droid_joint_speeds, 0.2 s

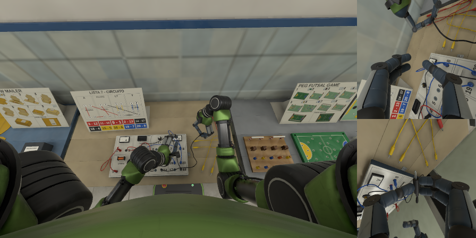R joints -5 1 113 30 -108 159, 380 -132 171, -51 3 -86, -62 -71 34, 7, tips 0 -12 128, 12 12 130, -12 11 130. L joints -38 -35 142 16 -80 32, 327 18 228, 76 -40 -51, -63 -27 -73, 23, tips 0 21 146, 12 -19 147, -12 -19 147. Torso joints 716. Base. Head 0 62. Camera 95 1 905, 47 0 -88, 0 -100 0

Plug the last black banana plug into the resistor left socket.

[0.00, 0.00, 0.00, 0.00, 0.00, 0.00, 1.00, 0.000, 0.000, 0.000, 0.000, 0.000, 0.000, 0.000, 0.000, 0.000, -0.41, 0.44, -0.50, 0.26, 0.53, 0.66, 0.81, 0.000, 0.000, 0.000, 0.000, 0.000, 0.000, 0.000, 0.000, 0.000, 0.000, 0.000, 0.000, 0.00, 0.00, 0.00]
